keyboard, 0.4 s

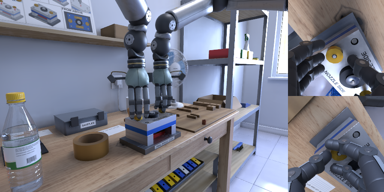R 68 142 641, 1 100 -6, 15 -7 -99, 26, tips 0 -16 143, 23 -7 139, 0 28 148, -23 -4 140. L -22 139 546, 2 100 -5, -12 5 99, 36, tips 0 28 145, 23 -26 147, 0 -26 147, -23 -26 146. Base. Camera 1017, 0 15 99, 100 2 0

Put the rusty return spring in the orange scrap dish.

R> d17 r49 w21 q1 z14 thumb 0 -13 2 index 0 23 6 middle 0 6 -1 ring 0 22 5 L> d40 r22 w26 q4 x6 thumb 0 -5 -1 index 0 3 0 middle 0 2 0 ring 0 2 0
